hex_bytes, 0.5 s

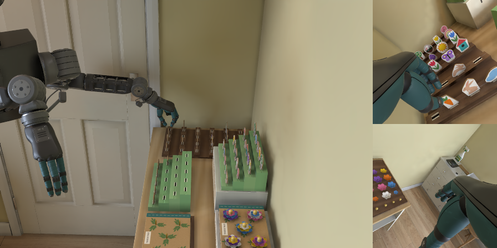R -318 688 860, 0 100 0, 48 0 -88, 96, tips 15 -12 123, 21 106 124, 4 106 125, -13 107 122. L -69 1060 1717, 12 99 7, -99 12 6, 15, tips 15 -31 124, 24 -62 126, 6 -62 125, -10 -40 66. Base. Camera 1151, 1 53 85, 100 -1 0

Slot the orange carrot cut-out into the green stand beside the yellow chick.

800800800800800800000800800800800800800800800800800800800813820954800800800DA98007DE800800827800800820800800800800800800800
